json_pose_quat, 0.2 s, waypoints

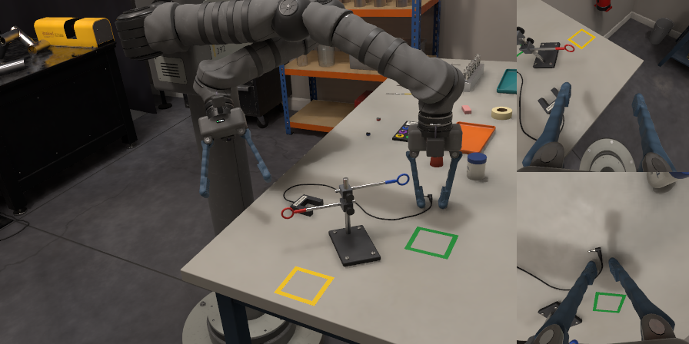R 706 -141 17, 3 -8 -100, 93 37 0, 25. L 356 -352 84, 50 -48 -72, -79 -60 -15, 124. Camera 1012 -1060 617, -56 68 -47, 80 58 -12
{"right": {"position": [0.706, -0.141, 0.017], "rotation": [0.035, 0.559, 0.828, -0.025], "gripper": 0.025}, "left": {"position": [0.356, -0.352, 0.084], "rotation": [0.101, 0.819, -0.438, 0.357], "gripper": 0.124}}

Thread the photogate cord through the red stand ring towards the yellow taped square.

{"right": {"position": [0.706, -0.141, 0.013], "rotation": [0.039, 0.559, 0.828, -0.025], "gripper": 0.000}, "left": {"position": [0.356, -0.352, 0.085]}}
